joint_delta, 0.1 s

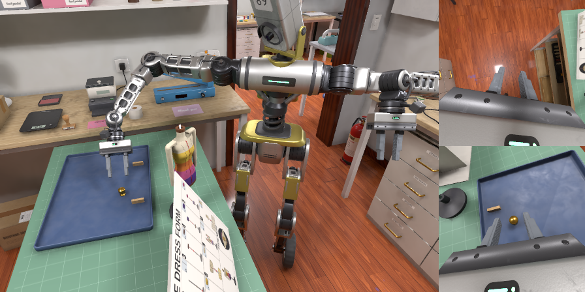R joints 59 96 -91 85 -30 32 -77, 414 -534 92, 64 29 -71, 42 -91 0, 47. L joints 126 88 -105 137 81 -88 -122, 369 332 284, 49 8 -87, 17 -99 0, 31. Torso joints 467. Base. Camera 1099 15 751, -81 -19 -56, -23 97 0

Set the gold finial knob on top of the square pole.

R498493496495507495493500 L500499500500500500500500 B500500500
